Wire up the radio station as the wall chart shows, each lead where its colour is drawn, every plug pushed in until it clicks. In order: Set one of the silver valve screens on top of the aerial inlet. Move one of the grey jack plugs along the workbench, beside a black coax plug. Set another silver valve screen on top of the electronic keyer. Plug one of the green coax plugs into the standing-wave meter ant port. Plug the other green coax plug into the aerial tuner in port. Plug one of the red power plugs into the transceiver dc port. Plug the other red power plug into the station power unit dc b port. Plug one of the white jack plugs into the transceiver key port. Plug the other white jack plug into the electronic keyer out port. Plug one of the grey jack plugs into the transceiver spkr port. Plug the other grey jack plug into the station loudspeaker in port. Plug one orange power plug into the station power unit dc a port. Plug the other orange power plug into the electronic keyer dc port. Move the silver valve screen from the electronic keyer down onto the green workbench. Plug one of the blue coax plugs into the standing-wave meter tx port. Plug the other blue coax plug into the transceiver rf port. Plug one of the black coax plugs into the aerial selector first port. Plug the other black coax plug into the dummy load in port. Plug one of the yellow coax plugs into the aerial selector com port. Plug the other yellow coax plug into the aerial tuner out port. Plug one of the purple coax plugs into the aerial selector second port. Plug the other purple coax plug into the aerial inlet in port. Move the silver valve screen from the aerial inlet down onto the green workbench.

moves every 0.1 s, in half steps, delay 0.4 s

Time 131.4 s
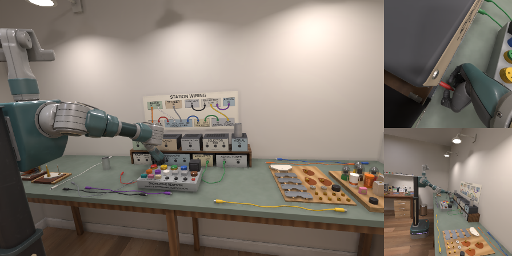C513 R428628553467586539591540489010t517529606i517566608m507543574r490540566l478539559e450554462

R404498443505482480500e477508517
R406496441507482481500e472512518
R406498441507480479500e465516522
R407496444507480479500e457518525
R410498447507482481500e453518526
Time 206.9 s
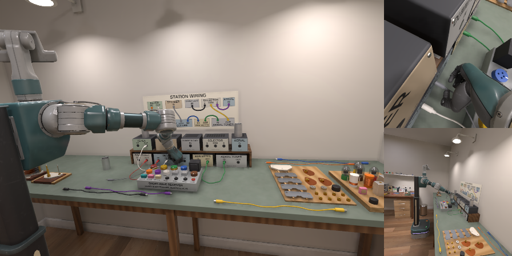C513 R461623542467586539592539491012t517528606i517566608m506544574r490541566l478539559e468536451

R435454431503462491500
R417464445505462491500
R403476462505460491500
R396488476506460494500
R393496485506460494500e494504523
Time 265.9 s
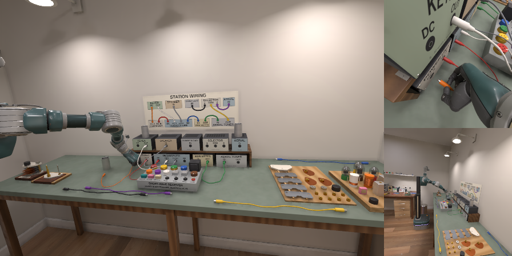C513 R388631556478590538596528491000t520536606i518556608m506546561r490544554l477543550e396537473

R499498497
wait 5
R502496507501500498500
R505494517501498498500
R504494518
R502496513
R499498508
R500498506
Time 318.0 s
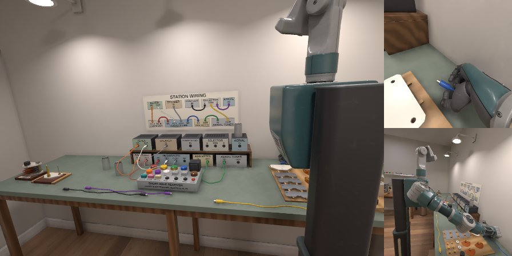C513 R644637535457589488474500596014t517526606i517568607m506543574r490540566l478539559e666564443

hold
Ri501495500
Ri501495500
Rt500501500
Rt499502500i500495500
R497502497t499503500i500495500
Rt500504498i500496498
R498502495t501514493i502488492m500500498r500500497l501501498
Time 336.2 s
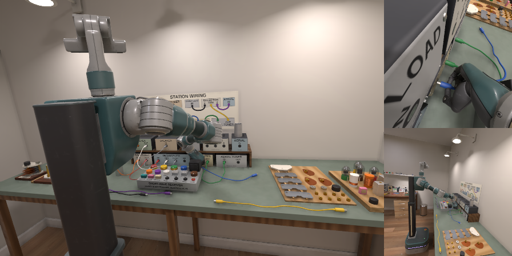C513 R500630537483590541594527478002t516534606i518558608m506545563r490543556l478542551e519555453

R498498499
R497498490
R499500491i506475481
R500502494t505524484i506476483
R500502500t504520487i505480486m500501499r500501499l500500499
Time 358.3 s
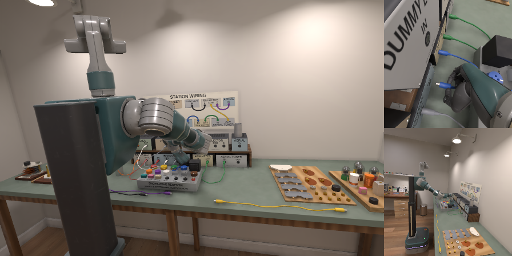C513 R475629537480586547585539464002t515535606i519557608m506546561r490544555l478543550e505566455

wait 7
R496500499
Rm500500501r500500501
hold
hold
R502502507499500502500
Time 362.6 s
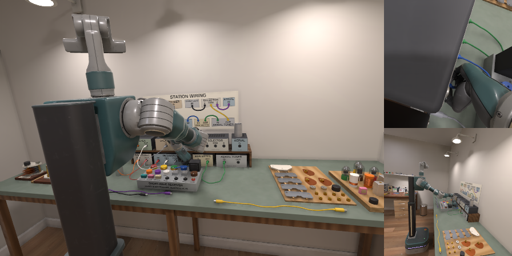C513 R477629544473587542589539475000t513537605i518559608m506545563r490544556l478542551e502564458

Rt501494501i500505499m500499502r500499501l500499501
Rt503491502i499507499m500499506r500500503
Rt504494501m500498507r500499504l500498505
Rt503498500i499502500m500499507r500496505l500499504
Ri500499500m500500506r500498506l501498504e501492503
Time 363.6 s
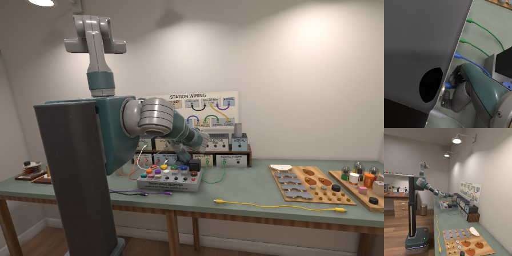C513 R476630544473587542589539476013t516527606i517568608m506543572r490540562l478540556e503564457

R493486489501496498500t500499500i500501500
R482462472501488496500
R465444456500478494500
R443440444501468492500
R426444440501460490500
R418448439501456490500e515486499
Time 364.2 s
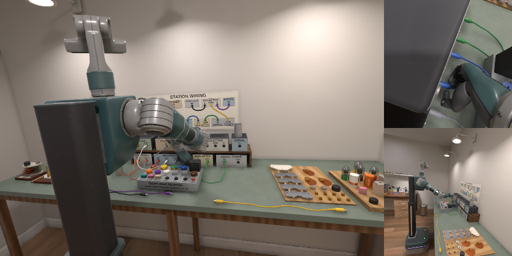C513 R476629543473587542589539477013t517528607i517567608m506543574r490541565l479539559e504563457

R415452440502456488500e509482505
R415456440504456489500e501484509
R413458440505456491500e495490509
R411460439505456491500e490490511
R410468436505456491500e483494513
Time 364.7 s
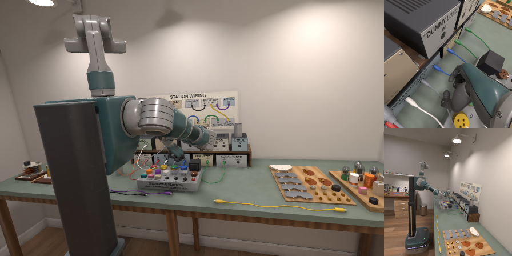C513 R460613528468589533595532508014t517527607i517568608m506544574r490541566l479539559e512560455

R408476436507456492500e478494515
R408484436507456492500e473498516
R406494435508456494500e469500517
R407502433508456494500
R407506433508456494500
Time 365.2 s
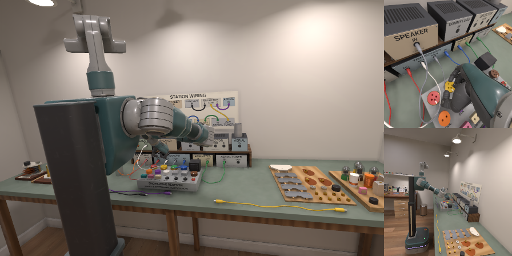C513 R438604512464590525587522545014t517527607i517568608m506544574r490541566l479539559e508558458

R406508435510456495500
R406512435510456497500e455506514
R406512435510454497500e452502515
R408510436511454498500e449502514
R410512436511456500500e448506509
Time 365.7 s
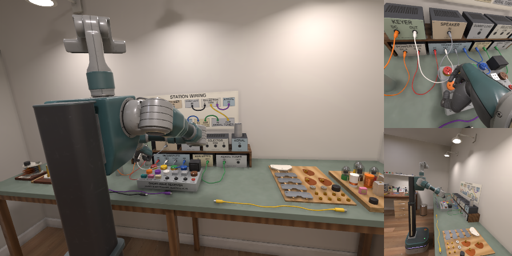C513 R417603497461590518566514573014t517527607i517568608m506544574r490541566l479539559e501559461

R413512440510458501500e449506507
R424510446508464501500e455504507
R441508458506472500500e464502504
R463504474504482501500e478500503
R483502488
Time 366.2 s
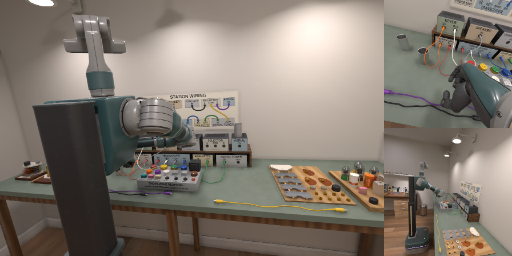C513 R394606480457590510533505594014t517527607i517568608m506544574r490541566l479539559e488560464

R497500497500498500500
hold
hold
R499500497
hold
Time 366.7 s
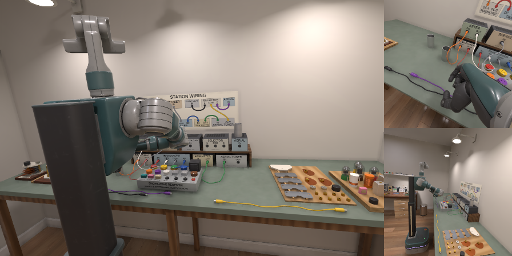C513 R381607471455589505512500599014t517527607i517568608m506544574r490541566l479539559e479561466

R498500499
hold
R498500499
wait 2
B500503500
B500510500
B500522500
B501534500
B501545500
B501553501
B501558501
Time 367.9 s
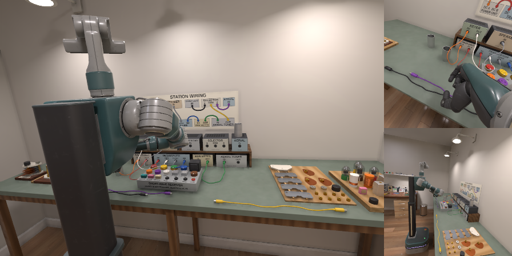C513 R380607471455589505512500599014t517527607i517568608m506544574r490541566l479539559e478561466

B501561501
B501562500
B501560500
B501556500
B501550501
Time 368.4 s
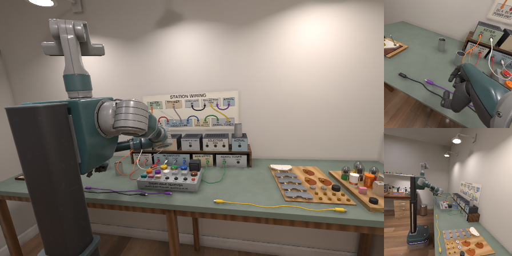C513 R357607476455589505512500599014t517527607i517568608m506544574r490541566l479539559e455561471

B501542501
B501531500
B500519500
B500508500
hold
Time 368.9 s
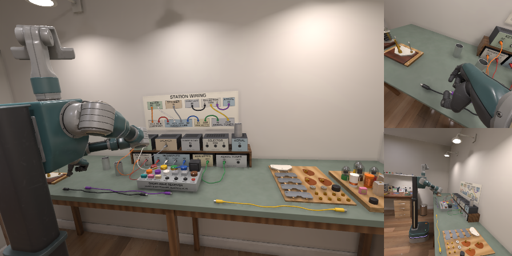C513 R327608482455589505512500599014t517527607i517568608m506544574r490541566l479539559e426561477

hold
hold
hold
hold
R501520503 B500500500
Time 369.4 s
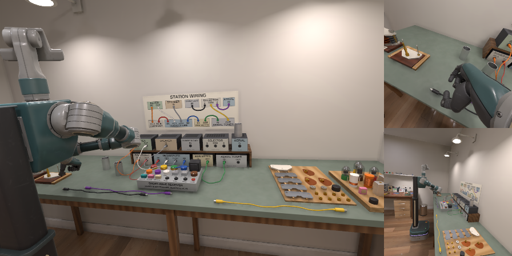C513 R318607484455589505512500599014t517527607i517568608m506544574r490541566l479539559e417561479

R504542506
R506554508
R506552508500502500500e505516491
R504544508
R502534505
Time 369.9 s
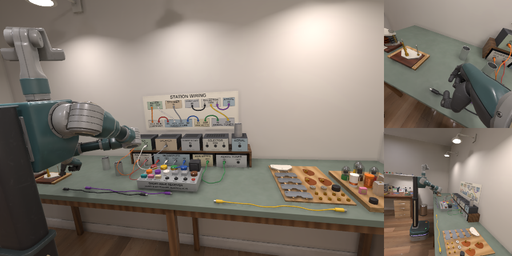C513 R319608484455589505511500599014t517527607i517568608m506544574r490541566l479539559e417561478

R499518502
hold
R498500499
hold
R496502499
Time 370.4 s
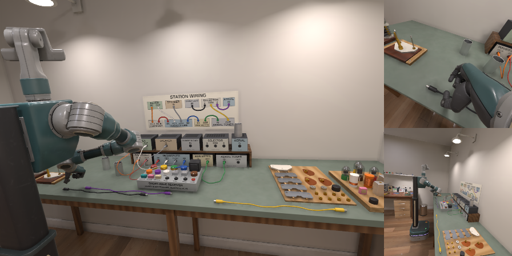C513 R320621487455589505512500599014t517527607i517568608m506544574r490541566l479539559e419566476

R485514501502502501500
R471528503502506501500e472532482
R463542502500508500500e468558463
R463546502500508500500e471570450
R472546501e477564450
R480540502e486550457
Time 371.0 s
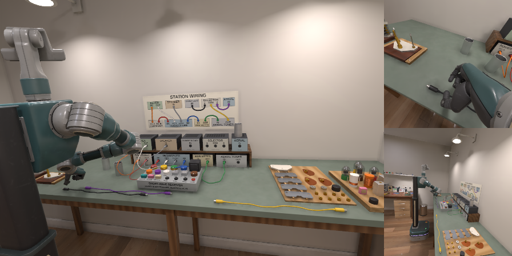C513 R318623487455589506513500599014t517527607i517568608m506544574r490541566l479539559e418567475

R489532500e493536466
R494524500e496524475
Re498512487
hold
R501502498
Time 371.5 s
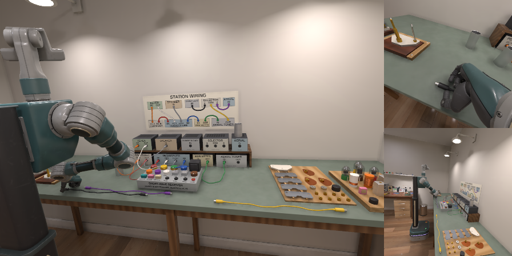C513 R311635488455589508518500598014t517527607i517568608m506544574r490541566l479539559e411583463

Rt500499500
Rt500503500i500497500
Rt500505500i501495500
Rt500504500i501495500
Rt500503500i501495500
Ri500495500
Ri500495500
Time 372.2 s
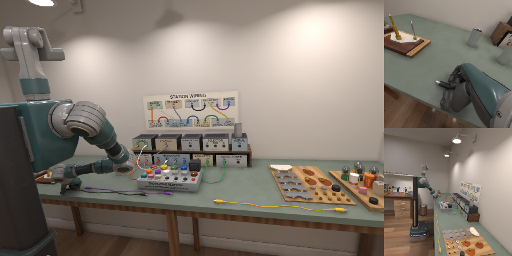C513 R311636488455589508518500598013t518527606i517567608m506544574r490541566l479539559e411585461

Rt499502501i500495500
Rt500503499i501496498
Rt501513493i503487492m500500498r500500498l500501498
R498502499t503522486i505480485m500500497r500500497l501500497
R498502499t502519489i503482488m500500497l501501497
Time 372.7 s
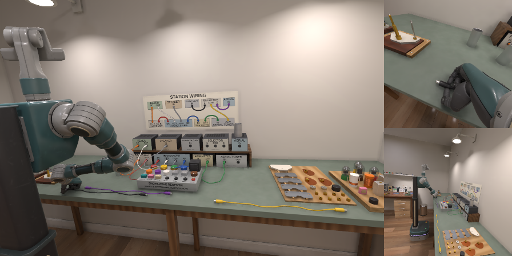C513 R311636488455589508518500598005t518531606i518559608m506544574r490541566l479539559e411585461

Rt501516492i501484491m500500497r500500497l501501497
R499502497t501511495i502488494m500500497r500500497
R499504497t501512494i502487493m500500497l500500498
Rt502515492i503484490m500500497r499500497l500500498
R499502497t502517490i502482488m500500497l500500498
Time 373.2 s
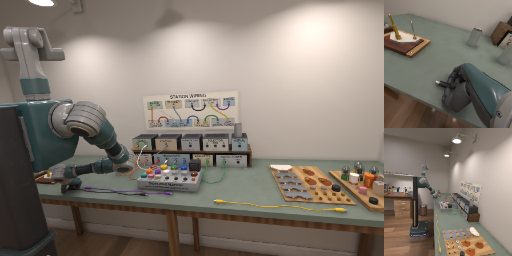C513 R311637489455589508518500598001t518534605i519557607m507544571r490541563l479539557e411585461

Rt503520488i503480486m500500497r500501497l500501498
Rt503522487i505478485m500500497
Rt503524485i505476483m500501498r500501498l500501499
Rt503524484m500501498r500501499l500501499
Rm500501499
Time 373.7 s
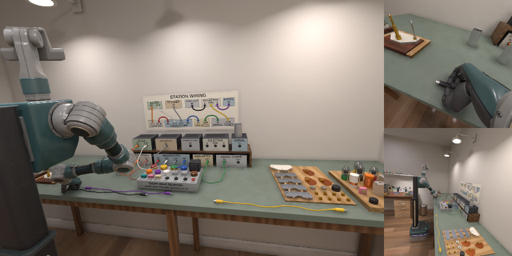C513 R311637489455589508518500598001t518534605i519558607m507544566r490541559l479540553e411585461

R499496497r499501499
R499480497e503506492
R499456497500502500500t503522485i505478483e503514484
R499432496t502519489i504481487m500501499r500501499l500501499e501524473
R501414496500502500500t501514492i503484490m500501498r500501498e496528469
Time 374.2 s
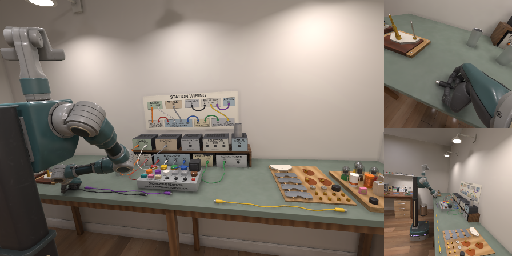C513 R311637489455589508518500598001t518535605i519557608m507545563r490542556l478542551e411585461

R505400498500502500500t501512494i503487492e493512485
R509392499500504500500t501514492i503484490m500499500r500501500e491482520
R511388498500504500500t502517490i504482488e490466539
R513390498500504500500t503520488i505480486r500500501l500499501e489462543
R516390497t503522486i505478484m500500501e493444555
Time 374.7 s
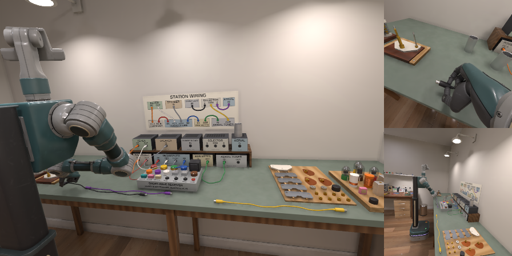C513 R311624488455589509519500598002t518535606i518558608m507546562r490543555l478543550e411589456

R520390497500504500500t504524484i506476482e499416574
R526392499498504499500l501500500e506396580
R529392497498504499500t503524484e509386575
R532392499e515380565
R535394497500504500500e523376555
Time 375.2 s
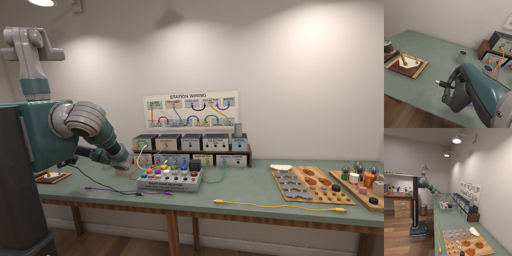C513 R314596488455589510522500598001t518535606i518557608m507545562r490543556l478542551e409581465

R539396499499504502500e532374543
R540396499499504504500e541368534
R545398499501502504500e555366519
R549398500501502504500e561366507
R551400499500504506500t502521487i505479485e573370492
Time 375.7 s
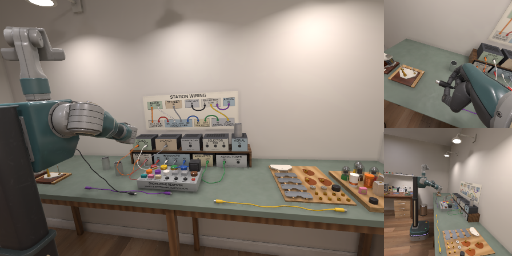C513 R323569488456589511525501597001t519535605i518557608m507545562r490543556l478542551e412553482

R555404500500504506500t502517491i504483489m500501498r500501498l500501499e581374475
R559404502500504506500t501512494i503486492e589372457
R559406500500502506500i503487492m500500499r500500499e588398448
R561408500502502507500t501511494i503488493m500500501l500499501e581440452
R565412502502502505500r500500501
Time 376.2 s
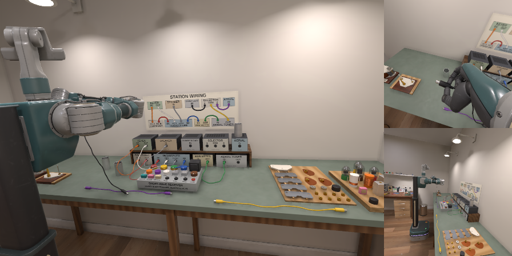C513 R334543489452587512527502596001t519535606i518557608m507545562r490543556l478542551e425519486

R566414504501504504500m500500501r500500501
R568416505499504504500i497488492
R571418504t504514492i496486491l501500500
R573420503501502503500t504517490i498483488
R575420503501504503500t504519488i504481487
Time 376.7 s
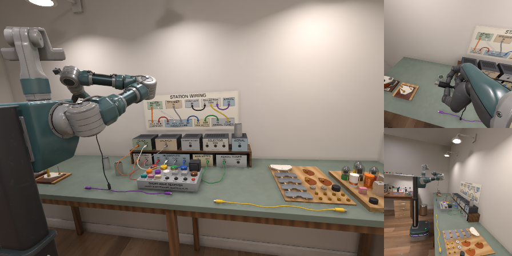C513 R351519490448584515530502595002t518534606i524557608m507546562r490544555l477542550e446498475

R575424505t504522486i505480485
R568434505498504499500t504524485i505477483e544488454
R560444504t504524484i506477482e542480447
R548454502500502500500e534482453
R535466502
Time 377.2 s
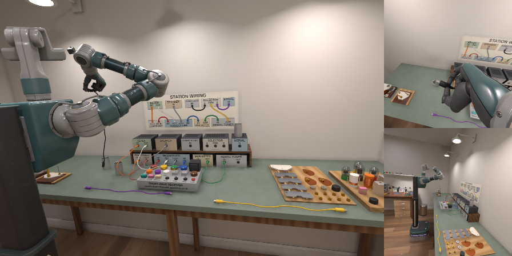C513 R370498491445582516533503594002t518534606i519557608m507546562r490544556l478542550e461495464

R516482502t503523486i505478484
R504494501t502519489i504481487r500500499
R496500499t501514493i503485491m500500498r499501498l500501499
Rt501510495i502488494m500500499
Ri502488493r499500500
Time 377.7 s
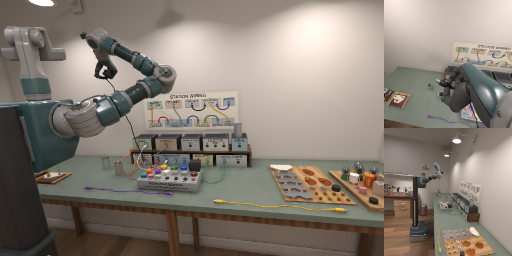C513 R385485493445582517534504594002t519535605i518557608m507546562r490544556l478542550e470491454

Rt501511494m500500501r500500501l500499501
hold
R494500498
hold
hold
